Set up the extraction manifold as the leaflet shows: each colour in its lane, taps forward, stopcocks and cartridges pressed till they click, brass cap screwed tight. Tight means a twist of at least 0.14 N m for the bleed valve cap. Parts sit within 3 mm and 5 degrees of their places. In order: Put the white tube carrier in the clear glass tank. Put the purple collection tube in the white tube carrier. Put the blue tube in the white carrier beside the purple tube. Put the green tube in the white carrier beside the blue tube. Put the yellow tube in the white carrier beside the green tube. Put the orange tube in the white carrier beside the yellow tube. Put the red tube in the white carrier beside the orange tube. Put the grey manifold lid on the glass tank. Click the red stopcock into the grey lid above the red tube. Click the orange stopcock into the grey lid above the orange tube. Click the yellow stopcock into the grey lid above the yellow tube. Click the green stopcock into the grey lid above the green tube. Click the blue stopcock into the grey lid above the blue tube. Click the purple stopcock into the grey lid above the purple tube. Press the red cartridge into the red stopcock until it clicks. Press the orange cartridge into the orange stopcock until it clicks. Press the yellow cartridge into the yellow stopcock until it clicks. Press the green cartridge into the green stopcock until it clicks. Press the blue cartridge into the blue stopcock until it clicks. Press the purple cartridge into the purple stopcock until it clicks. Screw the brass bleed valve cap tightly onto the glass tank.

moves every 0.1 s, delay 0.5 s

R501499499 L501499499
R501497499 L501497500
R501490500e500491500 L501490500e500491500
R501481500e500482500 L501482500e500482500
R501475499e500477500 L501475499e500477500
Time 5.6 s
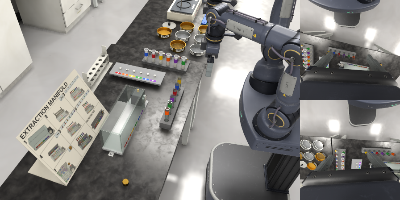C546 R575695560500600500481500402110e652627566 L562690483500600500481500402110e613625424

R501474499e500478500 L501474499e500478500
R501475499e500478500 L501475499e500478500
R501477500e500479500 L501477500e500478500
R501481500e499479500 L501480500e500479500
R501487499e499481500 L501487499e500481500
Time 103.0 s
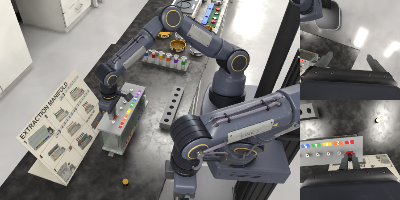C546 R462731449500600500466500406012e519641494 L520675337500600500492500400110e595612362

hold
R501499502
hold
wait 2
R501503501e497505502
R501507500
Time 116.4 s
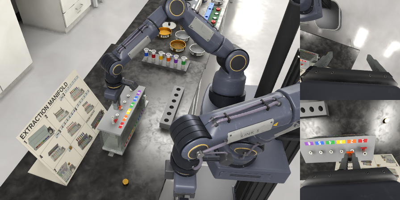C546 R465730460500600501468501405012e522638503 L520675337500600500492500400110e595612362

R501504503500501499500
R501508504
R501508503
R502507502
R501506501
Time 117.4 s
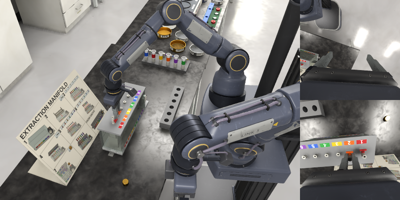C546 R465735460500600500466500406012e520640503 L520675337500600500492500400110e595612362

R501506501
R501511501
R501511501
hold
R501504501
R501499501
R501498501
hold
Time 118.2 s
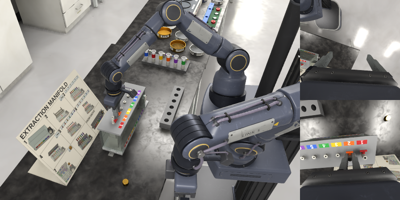C546 R465736460500600500466500406012e520640502 L520674337500600500492500400110e594611362

hold
hold
R501498501500500500514
hold
hold
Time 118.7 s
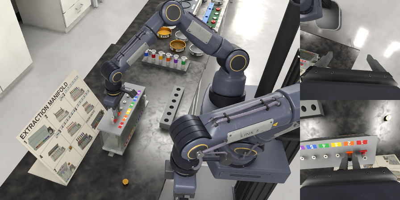C546 R465736460500600500466500406012e520640502 L520675337500600500492500400110e594612362

hold
hold
hold
hold
hold
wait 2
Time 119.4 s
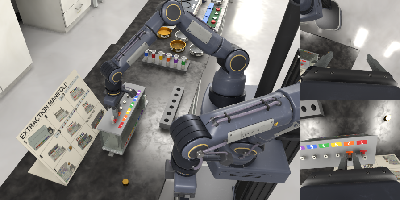C546 R465735460500600500466500406026e520640502 L520675337500600500492500400110e595612362

R502500502
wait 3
R501486501
R501474501
R503468504500499500500
R507473510500497500503
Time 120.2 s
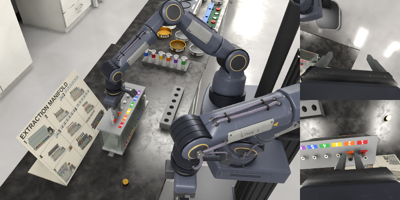C546 R465736460500600500466500406026e520640503 L520675337500600500492500400110e595612362

R515479523500493500500e516486522
R523487535500489500500
R528493544500487500500
R530497546500486499500
R531501547500485499500
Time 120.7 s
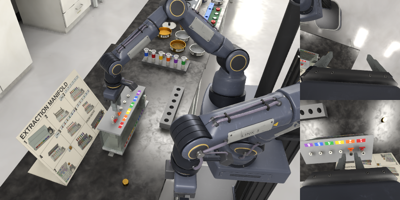C546 R466724462500600500468500405026e524634505 L520675337500600500492500400110e595612362

R530503546500485500500
R531504546500485500500
R531505546500485500500
R530506546500486500500
R530507546500486499500
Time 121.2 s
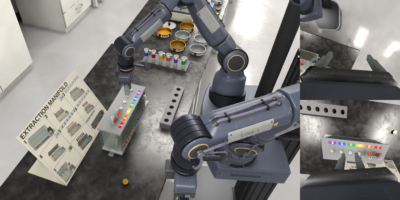C546 R480721483500600500491500400029e538626521 L520675337500600500492500400110e594612362

R531508546501486499500
R530508545501486500500
R530509546500485500500
R530510546500485500500e526498511
R529510545500486500500e524499509
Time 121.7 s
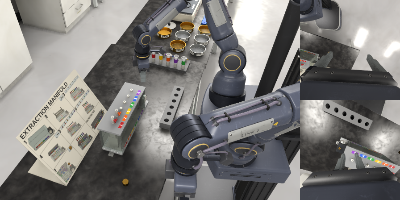C546 R496724508500600500518500402029e555621533 L520675337500600500492500400110e594612362

R530510545500486500500e521499507
R530511544500485500500
R530512545501485500500
R529512544501486500500
R530513546501485500500
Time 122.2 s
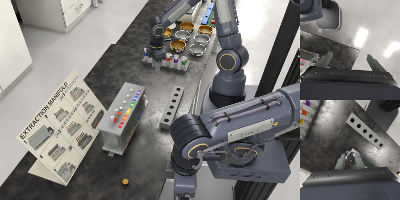C546 R512730532500600500544500410029e570619539 L520675337500600500492500400110e594612362

R529513544500485500500
R530514544500486500500
R530515544500486500500
R529516544501486500500
R528517543501486500500
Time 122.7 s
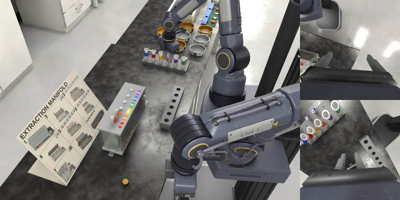C546 R527736555500600500566500425029e578619542 L520674337500600500492500400110e594612362

R529518543501486500500
R528520542500486500500
R526522539500487500500e514524524
R522524534501489500500
R517525524501492500500
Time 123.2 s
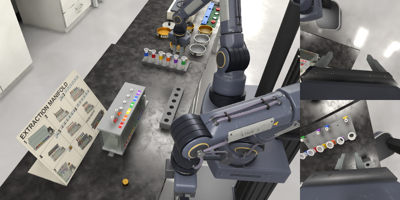C546 R543745579500600500583500444029e583625550 L520674337500600500492500400110e594612362

R509526512
R503524504
R499514500
R500504499
hold
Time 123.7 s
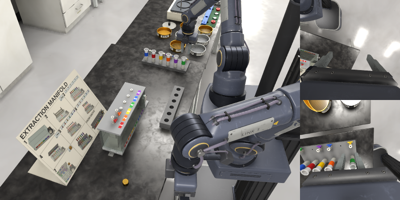C546 R555757598500600500593500463029e589637562 L520674338500600500492500400110e594612362

R501499499500499500500
hold
hold
hold
hold
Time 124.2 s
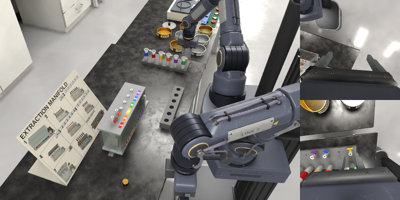C546 R556764599500600500593500464029e588642565 L520674338500600500492500400110e594612362

R500499499
hold
R500499499
R500499499
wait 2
R501509499
R501518499
R501521499
R500518500
R500511499
hold
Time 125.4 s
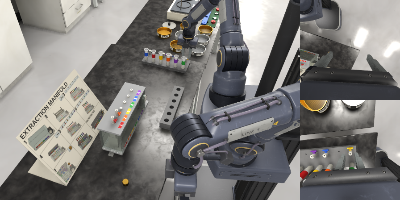C546 R556764599500600500594500465029e587643566 L520674338500600500492500400110e594612362

hold
R501499500500500500471
hold
hold
hold
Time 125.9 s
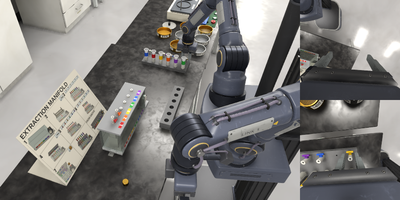C546 R556773598500600500594500465029e586648569 L520674338500600500492500400110e594612362

hold
hold
hold
hold
R501486499
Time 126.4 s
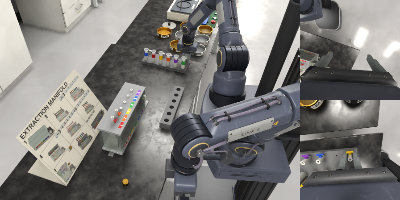C546 R556773598500600500594500465012e586648569 L520674338500600500492500400110e594612362

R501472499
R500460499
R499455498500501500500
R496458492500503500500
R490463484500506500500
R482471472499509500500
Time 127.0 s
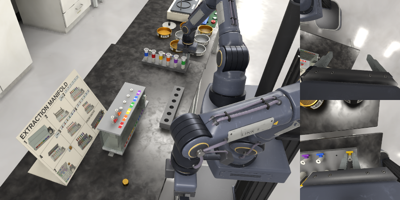C546 R556769598500600500594500465012e587644567 L520674338500600500492500400110e594612362

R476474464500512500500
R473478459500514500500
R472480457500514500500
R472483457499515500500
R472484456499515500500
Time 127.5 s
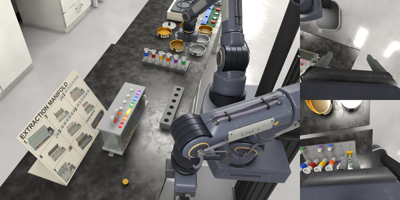C546 R553748594500600501591500459012e587629555 L520674338500600500492500400110e594612362

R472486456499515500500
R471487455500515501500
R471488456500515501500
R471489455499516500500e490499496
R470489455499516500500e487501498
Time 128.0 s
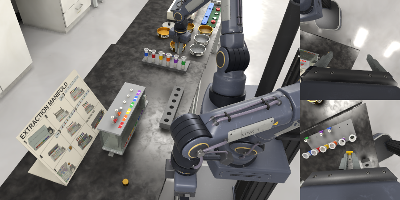C546 R538738572500600501577500437012e582620544 L520674337500600500492500400110e594612362

R471491456500516500500e484502498
R470491454500516500500
R470491454499516500500
R471492455499515500500
R470493454500516501500
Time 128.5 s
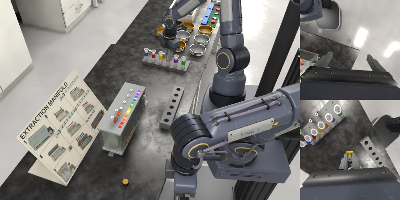C546 R522731548500600500557500418012e577618540 L520675337500600500492500400110e594612362

R471494455500516501500
R471494455500516500500
R471495456500516500500
R470496455499516501500
R471497455499515501500
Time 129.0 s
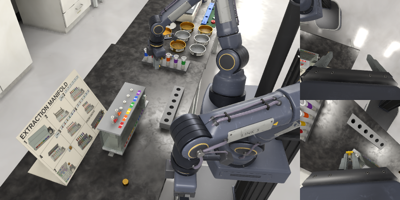C546 R506727524501600500532500405012e564620538 L520674337500600500492500400110e594612362

R471498454500515500500e466512480
R471500455500516500500
R471502456500516501500
R472505457500515501500
R474508460499514501500
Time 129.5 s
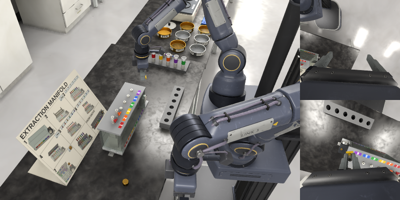C546 R489725500500600500503500400012e546624529 L520675337500600500492500400110e594612362

R481513470499510500500
R488515482500506501500
R495510492500503501500
hold
hold
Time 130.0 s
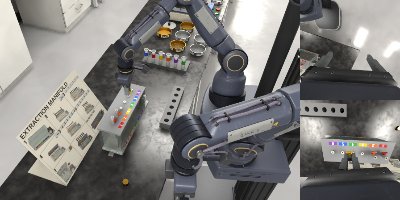C546 R473726476501600501475501403012e529632515 L520675337500600500492500400110e595612362

R501500501
R501501501
R501504502
R501507503499501500500
R501508502
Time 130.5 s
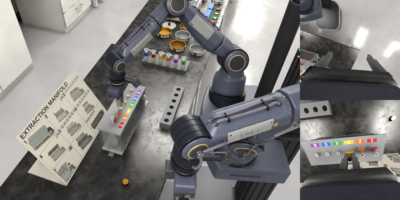C546 R469731469500600500466500406012e525636510 L520675337500600500492500400110e595612362

R501507501
R501506500
R501505500
R501503501
R501501501
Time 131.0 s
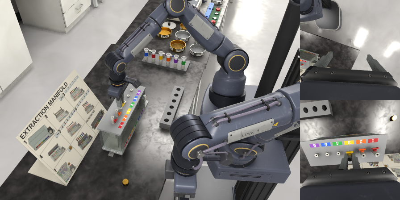C546 R469733470500600499466500406012e524637511 L520675337500600500492500400110e595612362

hold
hold
R501504501
R501507501
R501509501
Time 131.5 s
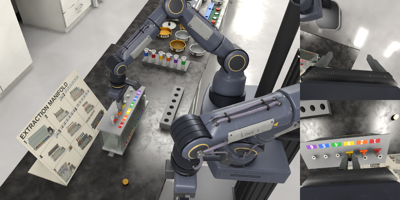C546 R469736470500600499466499406012e523638510 L520675337500600500492500400110e595612362

R501512501
hold
R501510501
R501505501
R501500501
R501499501
R501498501
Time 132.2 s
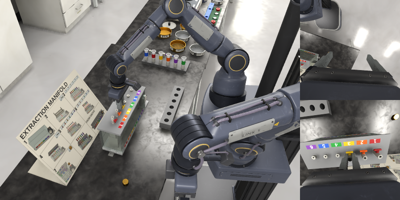C546 R469736470500600499466499406012e523638510 L521675337500600500492500400110e594612362

Re499502503
hold
hold
R501498501500500500514
hold
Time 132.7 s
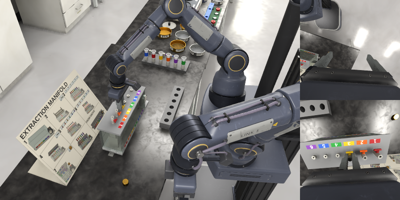C546 R469736470500600499466500406012e523638510 L520675337500600500492500400110e594612362

hold
R501499500
hold
hold
hold
hold
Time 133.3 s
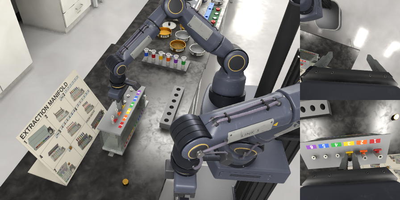C546 R469736470500600499466500406022e523638511 L520674337500600500492500400110e595612362

hold
R502500502
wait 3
R501486501
R501474502
R502469504501498500500
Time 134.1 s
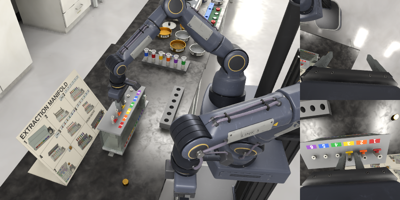C546 R469736470500600500466500406026e523638511 L520675337500600500492500400110e595612362

R504472510501496500503
R506478524500493500500
R509486539500489500500
R511494550500486500500
R512499553500484500500
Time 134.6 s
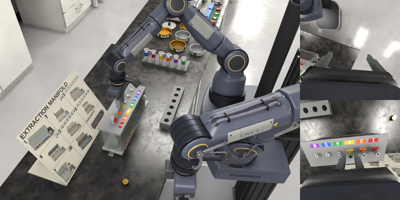C546 R469729470500600500466500406026e526634512 L520675337500600500492500400110e595612362

R513502553500484500500e519498531
R513504554500484500500
R513505555500484500500
R512506554500484500500
R512507553500484500500
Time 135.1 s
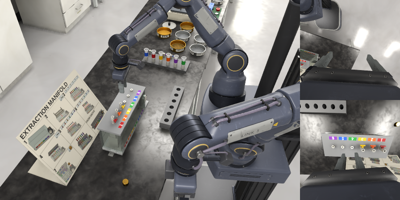C546 R473721488500600500484500401029e536629524 L520675337500600500492500400110e594612362

R512508553500484500500
R512509552500485500500
R512510554501484500500
R513511553501484500500e513509521
R512511551500484500500e513511521
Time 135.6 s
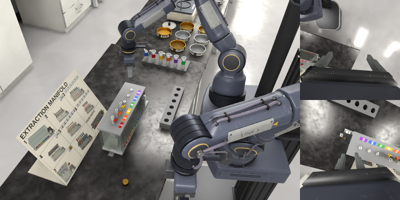C546 R479724516500600500514500401029e547629538 L520675337500600500492500400110e594612362

R513512553500484500500e512512520
R512512553500484500500e510513518
R512512551501485500500e509514518
R512513551501485500500
R512514552500484500500
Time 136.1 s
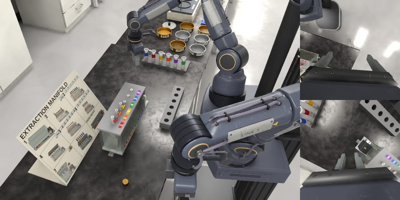C546 R485729544500600500541500409029e554633548 L520674337500600500492500400110e594612362

R512515551500485501500
R512516551501485501500
R512516551501484500500
R511517549500484500500
R511519549500485500500
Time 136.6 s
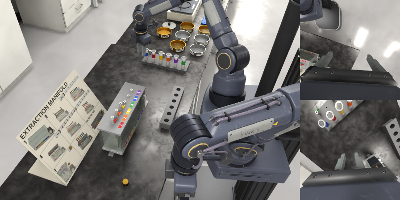C546 R492736572500600500566500425029e559641558 L520674337500600500492500400110e594612362

R512521549501485500500
R511522546501486501500
R509524538501489501500
R507526527500492500500
R503525513501495500500
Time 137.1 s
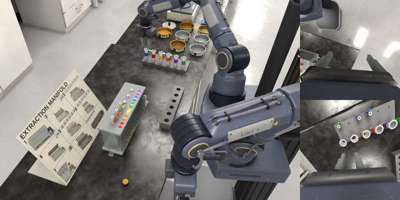C546 R497746599500600499584499446029e560656567 L520674338500600500492500400110e594612362

R501523504
R501514499
hold
hold
hold
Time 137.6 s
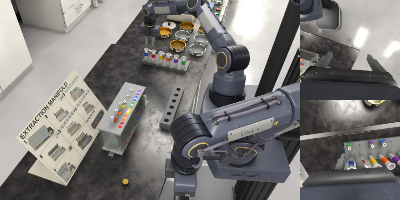C546 R502759619500600499593499464029e557673572 L520674338500600500492500400110e594612362

hold
R500499500
R500504499
R500512499
R500518499
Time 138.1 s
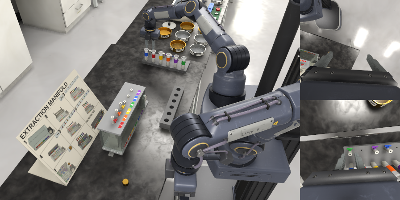C546 R502764619500600500594500465029e557675572 L520674338500600500492500400110e594612362

R500519498500501500500
R500515498e500513501
hold
hold
hold
R501499500500500500471
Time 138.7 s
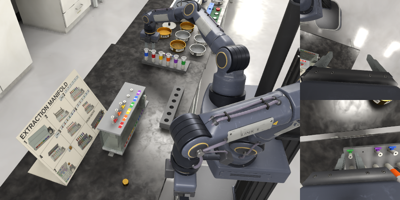C546 R502771619500600500594500465029e556680572 L520674338500600500492500400110e594612362

hold
R501499499
hold
hold
hold
hold
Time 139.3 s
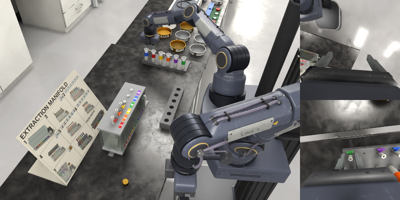C546 R502773619500600500593500464029e556682573 L520674338500600500492500400110e594612362

hold
hold
hold
hold
R500486500
R500472500
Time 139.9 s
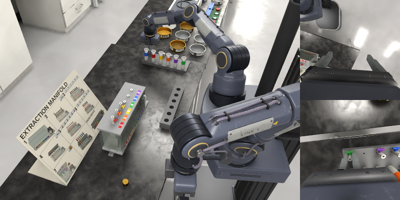C546 R502773619500600500593500464012e556682573 L520674338500600500492500400110e594612362

R500460499
R501456497
R499459489500503500500
R497464479500507500500
R494470466499510500500
R492472457499513500500
R492476452500515500500
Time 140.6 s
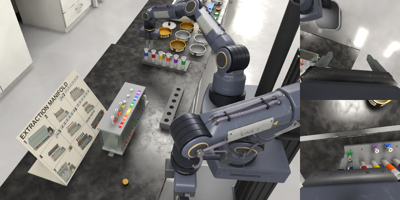C546 R502759619500600500593500464012e558672572 L520674338500600500492500400110e594612362

R491479450500516500500e503469485
R491482448499516500500
R490484448499516500500
R490485449500517500500
R490485448500517500500
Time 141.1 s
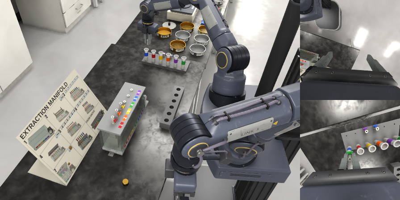C546 R498743601500600500585501447012e561652566 L520674338500600500492500400110e594612362

R491486448499517500500
R491488449499516500500
R490489448499516500500
R490489448500517500500e491490484
R490490447500517500500
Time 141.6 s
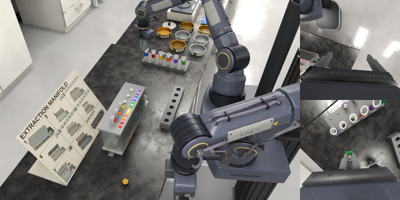C546 R492735573500600501565501424012e559639557 L520674338500600500492500400110e594612362

R490491447500517500500
R490491447499517500500
R490492448499517500500
R490494447500517500500
R490495447500517500500
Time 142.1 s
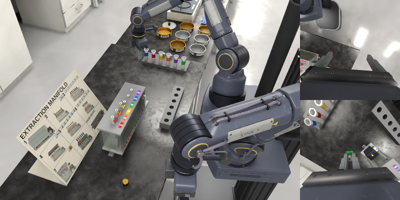C546 R486729546500600500539501408012e555632547 L520675337500600500492500400110e594612362

R491495449500516500500
R490496447499517500500e480502480
R490498446499517500500e478504479
R490501449500517500500e478504476
R490504449500517501500e477505472
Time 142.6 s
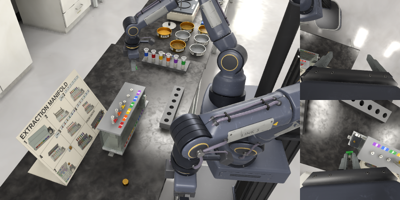C546 R480726518500600500508501400012e546629537 L520675337500600500492500400110e594612362

R491507454500515501500e479507473
R494511466499511500500
R497514479499507500500
R499510491
R500503497
